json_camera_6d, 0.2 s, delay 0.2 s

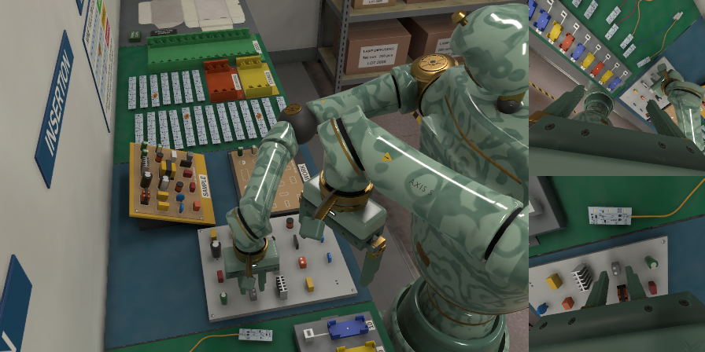R -27 241 1053, 1 73 68, -98 14 -14, 30. L 106 114 720, 0 73 68, -66 -51 55, 110. Base. Camera 931, -1 -74 -68
{"right": {"position": [-0.027, 0.241, 1.053], "rotation": [0.196, 0.665, -0.721, -0.981, 0.138, -0.140], "gripper": 0.030}, "left": {"position": [0.106, 0.114, 0.720], "rotation": [-0.750, 0.451, -0.484, -0.662, -0.506, 0.553], "gripper": 0.110}, "base": [0.000, 0.000, 0.000]}

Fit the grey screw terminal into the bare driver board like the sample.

{"right": {"position": [-0.026, 0.246, 1.058], "rotation": [0.198, 0.664, -0.721, -0.980, 0.138, -0.142], "gripper": 0.030}, "left": {"position": [0.106, 0.114, 0.721], "rotation": [-0.750, 0.451, -0.484, -0.662, -0.506, 0.553], "gripper": 0.110}, "base": [0.000, 0.000, 0.000]}
